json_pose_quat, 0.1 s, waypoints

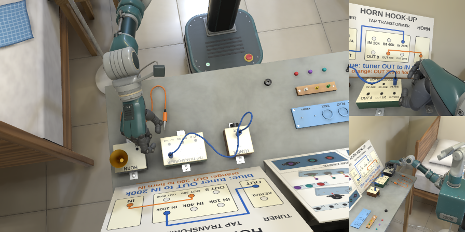R 625 -399 93, 39 40 -83, 89 -38 23, 16, tips 17 25 106, 17 68 108, 6 43 74, -10 41 65, -21 39 58. Camera 784 -353 835, -28 1 -96, 16 99 -3
{"arm": {"position": [0.625, -0.399, 0.093], "rotation": [0.052, -0.781, -0.554, -0.284], "gripper": 0.016, "thumb": [0.017, 0.025, 0.106], "index": [0.017, 0.068, 0.108], "middle": [0.006, 0.043, 0.074], "ring": [-0.010, 0.041, 0.065], "little": [-0.021, 0.039, 0.058]}}

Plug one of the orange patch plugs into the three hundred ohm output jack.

{"arm": {"position": [0.592, -0.396, 0.112], "rotation": [-0.052, -0.649, -0.732, -0.202], "gripper": 0.017, "thumb": [0.018, 0.025, 0.107], "ring": [-0.010, 0.041, 0.066], "little": [-0.021, 0.039, 0.059]}}
